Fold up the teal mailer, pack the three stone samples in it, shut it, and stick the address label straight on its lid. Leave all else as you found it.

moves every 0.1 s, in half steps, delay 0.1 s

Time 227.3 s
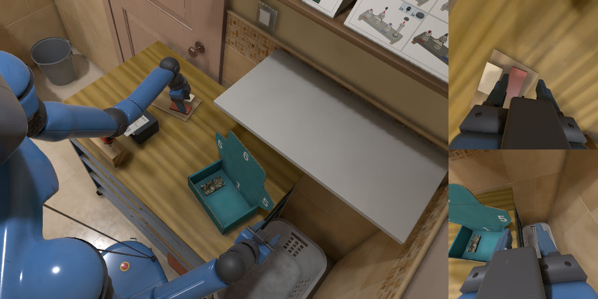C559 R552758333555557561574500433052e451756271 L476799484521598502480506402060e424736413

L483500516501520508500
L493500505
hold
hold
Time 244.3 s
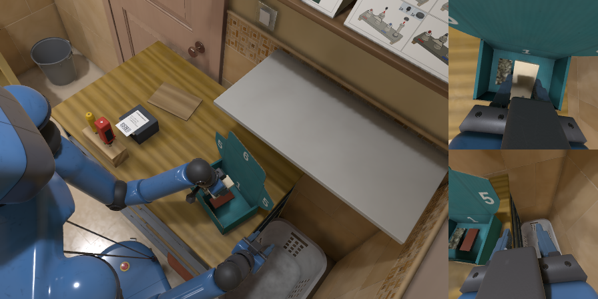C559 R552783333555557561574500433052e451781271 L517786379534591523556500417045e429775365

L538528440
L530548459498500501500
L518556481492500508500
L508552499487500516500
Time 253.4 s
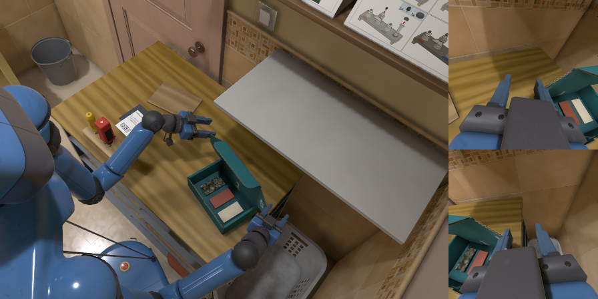C559 R561770353553544573581499442051e466779278 L506770432586545523526501403051e403781371

R450502519502496499500 L503502446499504498500
R469502524501476493500 L513504464507524495500
R490502526504456485500 L521502482513544490500
R499500524507448482500 L522500491514552487500
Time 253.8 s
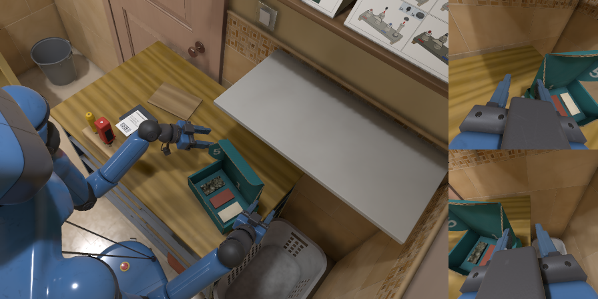C559 R551770356548542577586498448052e460780276 L506770421589542517518502402052e399781366

R501498522507446480500 L520498491514554487500
R496498521505446481500 L519496488516554487500
R492496523505446481500 L517496484516554487500
R491496524507446480500 L516496482517554488500
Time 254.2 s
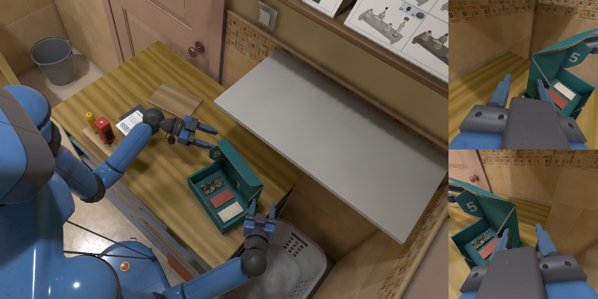C559 R550769361518533593598486486052e470779279 L510769419593533484479513403052e405780374

R489494524507446480500 L518494481517554488500
R487494525505448481500 L520494481517552488500
R486496523505448481500 L519496479516552487500
R485496522505448481500 L517496480516552487500
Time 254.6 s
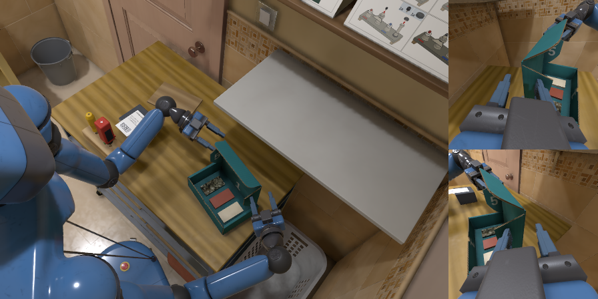C559 R548768366484528595593471525052e485773284 L514768415583528451444528422052e416776387

R484498518507450480500 L511498480516550487500
R475506502514468481500 L492506475514532483500
R462516483518488481500 L471516469512512477500
R456522473519494479500 L460522467513506475500
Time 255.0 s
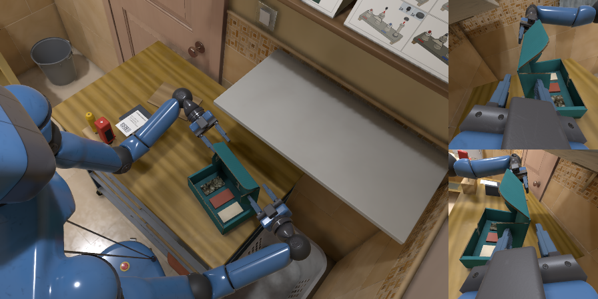C559 R544768369456526586574456551052e496766289 L515768411565526429426544449052e424771395

R458524472519494474500 L459524470517506473500
R465530474513492470500 L463530475523508477500
R471536478506492469500 L470536480527508482500
R477538482500490465500 L474536485531510487500
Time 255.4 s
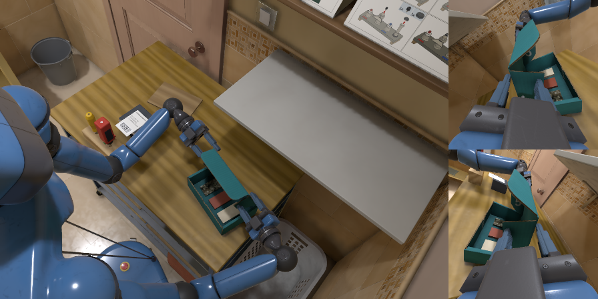C559 R535774363456523587561436548052e487772284 L507774405566523428434563460052e417776388

R480538483497488462500 L475536487535512489500
R478538483496486465500 L476538484534512494500
R475534482494488472490 L479540481529512496500
R481496467495496483500 L487532486516508497500
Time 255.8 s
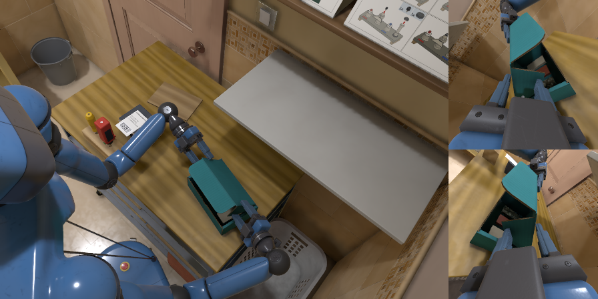C559 R531782359457536583537423552052e482774283 L501782401562536430437576483052e413777384

R488454453497506488500 L498522494
R481434456501518487500 L501518497
R465430469501526482500 L501518497501500502500
R453434487500528480500
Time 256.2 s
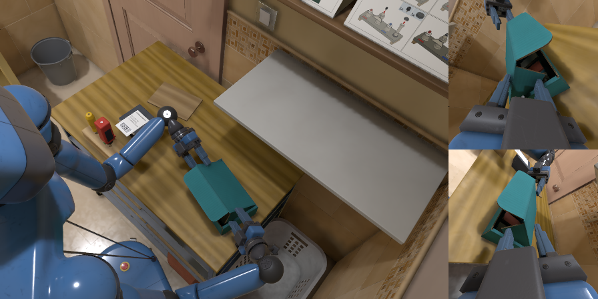C559 R526776350466543583529420553042e475777278 L499787400560540431438578491052e412778382

R447444508500530480500
R446470536500530480500
R447492560502528480500
R449502568502528480500
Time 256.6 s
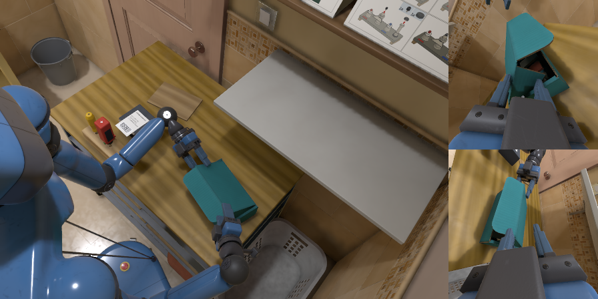C559 R515764352493547588528416547042e458781274 L499788400560540431438578491051e412778382

R451506569500530480500
R451508569500530480500
R452508566501530478500
R464506553501530478500
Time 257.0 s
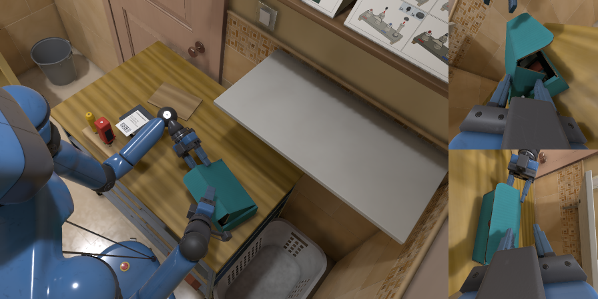C559 R504765367520546587524412541042e446781267 L499788400560540431438578491051e412778382

R475502539502528480500
R487500521502516488500
R497500508
hold
